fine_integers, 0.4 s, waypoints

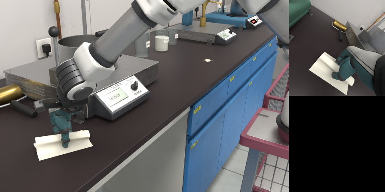R 658 -652 856, 0 0 -100, -42 -91 0, 26, tips 15 27 124, 21 67 125, 4 68 125, -12 63 122. Camera 1109 -95 1289, -76 -50 -41, -55 83 1
65775,-65169,85616,-30664,6755,-4,2585,1534,2678,12409,2076,6714,12529,424,6812,12539,-1212,6270,12175

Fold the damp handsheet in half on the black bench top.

65809,-65119,86140,-30665,6755,-3,2710,1530,2745,12409,2077,6701,12531,424,6751,12541,-1214,6511,12175
